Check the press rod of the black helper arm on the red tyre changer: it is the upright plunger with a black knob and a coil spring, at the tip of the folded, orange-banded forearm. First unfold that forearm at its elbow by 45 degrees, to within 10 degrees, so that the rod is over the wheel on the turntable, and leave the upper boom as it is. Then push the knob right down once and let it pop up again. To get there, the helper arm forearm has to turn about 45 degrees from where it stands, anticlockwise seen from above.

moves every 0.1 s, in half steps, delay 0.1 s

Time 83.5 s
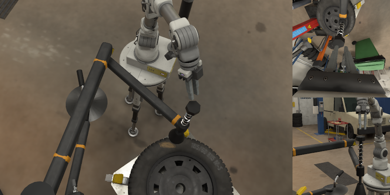C566 R557715356527590466570506571034e522697451

R474478590500500500540
R481488570500500500532
R487496547
R494500525
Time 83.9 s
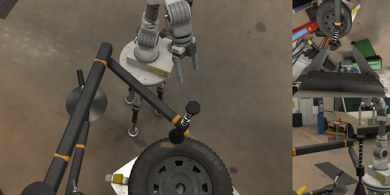C566 R553712371528589465570506571080e525696468

hold
hold
hold
R500500500
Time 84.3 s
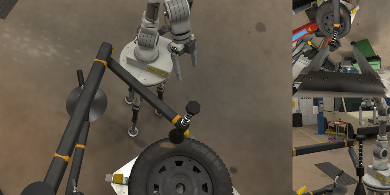C566 R553712372527590465570506571080e525696468

hold
hold
hold
hold
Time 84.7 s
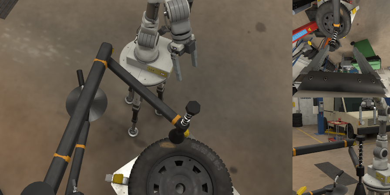C566 R553712372527590465570506571080e525696468

hold
hold
hold
hold
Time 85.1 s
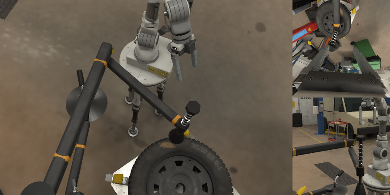C566 R553712372527590465570506571080e525696468

done
